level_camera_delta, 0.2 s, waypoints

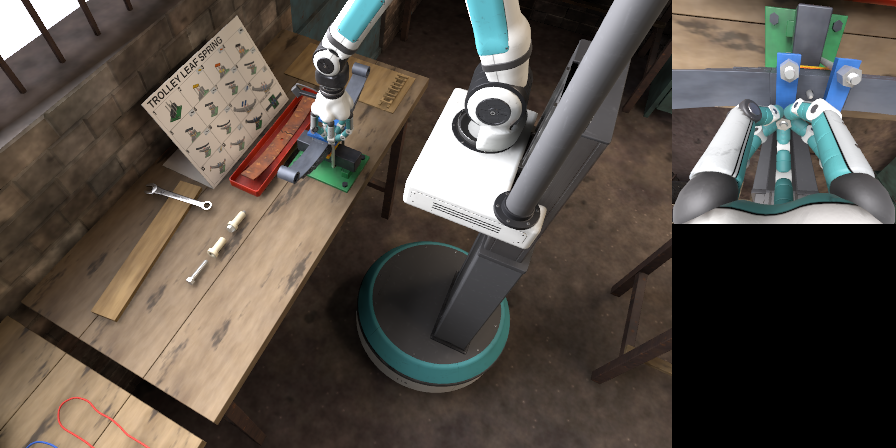R -12 906 852, 0 100 0, 97 0 23, 13, tips 0 -14 146, 14 -5 145, 9 12 145, -9 12 146, -14 -5 145. Base. Camera 1923, 0 85 53, 100 0 0

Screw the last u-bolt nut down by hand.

R501499501500536500487t500508496i489506493m493491494r508490493l511503493 B500500500
